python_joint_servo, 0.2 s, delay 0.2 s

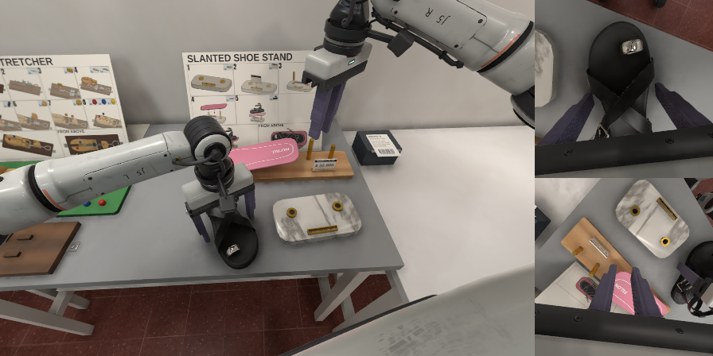R joints 92 48 -73 93 -88 106 -159, 496 -262 202, 5 2 -100, -42 91 0, 25. L joints 79 9 -89 87 -101 88 -89, 434 -20 17, 0 0 -100, -22 97 0, 106. Torso joints 384. Head -18 48. Camera 145 -24 492, 64 -21 -74, -31 -95 0
right.servo_j([1.613, 0.837, -1.277, 1.628, -1.543, 1.843, -2.775])
right.gripper.move(0.025)
left.servo_j([1.373, 0.154, -1.559, 1.514, -1.762, 1.544, -1.554])
left.gripper.move(0.106)
torso.move(0.384)
head.move(-0.316, 0.838)

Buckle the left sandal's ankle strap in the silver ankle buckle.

left.servo_j([1.456, 0.156, -1.497, 1.540, -1.683, 1.626, -1.539])
